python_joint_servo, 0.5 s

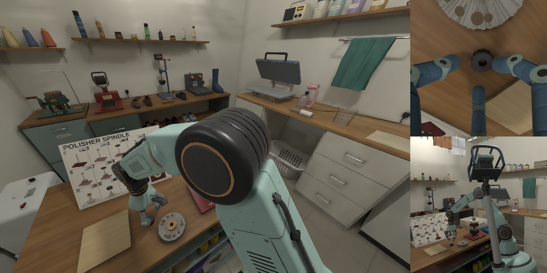R joints -25 19 100 -6 52 -73, 425 200 59, -1 0 -100, -19 98 0, 42, tips 0 -33 146, 23 14 145, -23 14 145. Torso joints 162. Base. Camera 57 164 613, 72 -44 -54, -52 -85 0
arm.servo_j([-0.434, 0.324, 1.748, -0.103, 0.903, -1.273])
arm.gripper.move(0.042)
arm.move_thumb(0.000, -0.033, 0.146)
arm.move_index(0.023, 0.014, 0.145)
arm.move_middle(-0.023, 0.014, 0.145)
torso.move(0.162)
base.move(0.000, 0.000, 0.000)

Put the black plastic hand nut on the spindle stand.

arm.servo_j([-0.452, 0.351, 1.749, -0.120, 0.872, -1.304])
arm.gripper.move(0.049)
arm.move_index(0.028, 0.016, 0.147)
arm.move_middle(-0.028, 0.016, 0.147)
